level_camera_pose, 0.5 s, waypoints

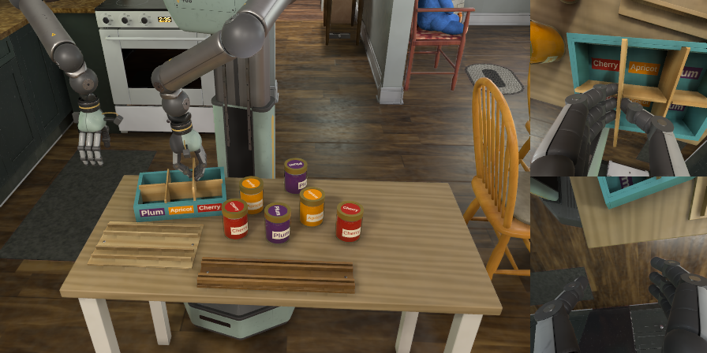R -525 766 1318, 0 100 -1, -11 -1 -99, 91, tips 0 -55 145, 23 54 146, 0 53 147, -23 54 147. L -229 801 1245, 11 99 1, -99 11 -11, 0, tips 0 9 144, 23 -8 146, 0 -8 146, -23 -8 146. Base. Camera 1703, -1 55 84, 100 2 0
R369691579500600499489499401091t500500500i500500500m500500500r500500500 L443700561511599501401511489000t500500500i500500500m500500500r500500500 B500500500

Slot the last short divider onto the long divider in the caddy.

R369691579500600499489499401092 L443704561511599501401511489000t500470482i500518490m500517492r500517492
